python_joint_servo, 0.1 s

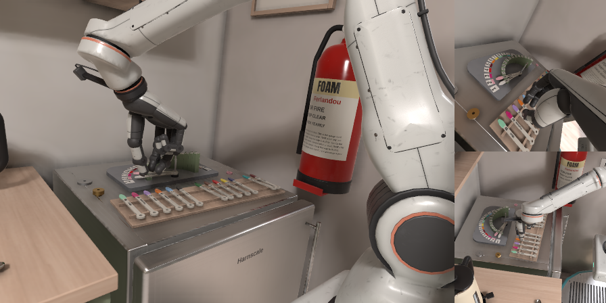R joints -28 17 99 -65 90 89, 591 127 96, 2 -1 -100, 30 -96 1, 14, tips 22 49 176, 34 83 178, 9 85 178, -14 57 94, -31 55 85. Torso joints 432. Base. Camera -49 430 321, 74 -63 -24, -62 -78 11
arm.servo_j([-0.490, 0.294, 1.727, -1.134, 1.563, 1.550])
arm.gripper.move(0.014)
arm.move_thumb(0.022, 0.049, 0.176)
arm.move_index(0.034, 0.083, 0.178)
arm.move_middle(0.009, 0.085, 0.178)
arm.move_ring(-0.014, 0.057, 0.094)
arm.move_little(-0.031, 0.055, 0.085)
torso.move(0.432)
base.move(0.000, 0.000, 0.000)

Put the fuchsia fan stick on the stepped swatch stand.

arm.servo_j([-0.537, 0.367, 1.685, -1.113, 1.734, 1.684])
arm.gripper.move(0.010)
arm.move_thumb(0.022, 0.048, 0.176)
arm.move_index(0.034, 0.083, 0.177)
arm.move_middle(0.010, 0.085, 0.178)
arm.move_ring(-0.014, 0.058, 0.094)
arm.move_little(-0.030, 0.055, 0.085)
